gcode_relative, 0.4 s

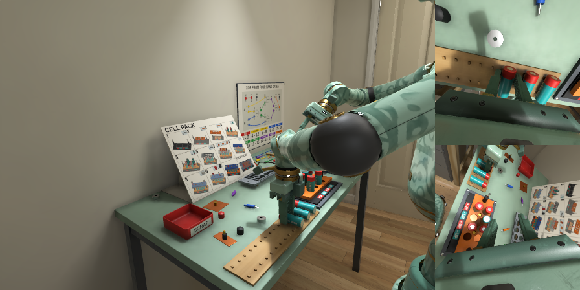R 460 -44 207, 36 61 -71, 74 28 61, 45. L 433 224 23, -1 -1 -100, -12 -99 1, 29. Base. Camera 223 840 388, 57 -79 -22, -82 -57 -5

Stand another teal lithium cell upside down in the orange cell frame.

T2 G91 G1 X-0.6 Y0.1 Z10.3 A0.0 B0.0 C0.0 S0.0
